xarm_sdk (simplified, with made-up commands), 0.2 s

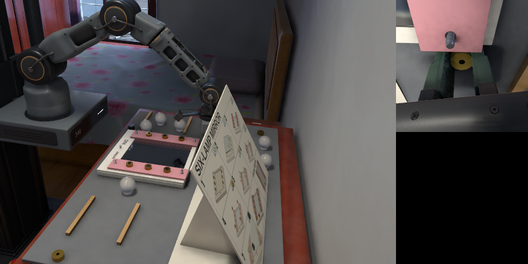R 600 11 25, -1 0 -100, -22 98 0, 23. Base. Camera 716 -966 599, -13 87 -47, 98 18 6
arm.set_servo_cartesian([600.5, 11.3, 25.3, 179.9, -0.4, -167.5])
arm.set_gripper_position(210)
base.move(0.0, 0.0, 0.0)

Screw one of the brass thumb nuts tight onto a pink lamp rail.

arm.set_servo_cartesian([602.4, 7.7, 37.2, 179.9, -0.4, -167.0])
arm.set_gripper_position(127)
base.move(0.2, 0.0, 0.0)
